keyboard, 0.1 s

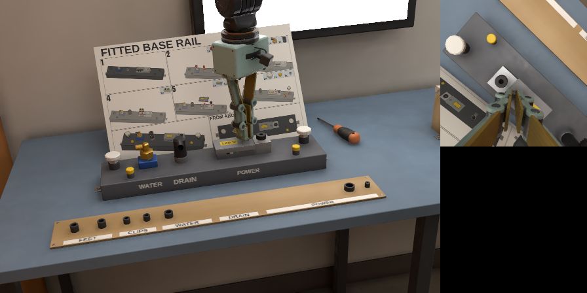R 26 574 1238, 0 100 1, -71 0 -71, 7. Base. Camera 677, -3 45 89, 100 6 0

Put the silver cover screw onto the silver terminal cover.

> d1 w1 e8 x7
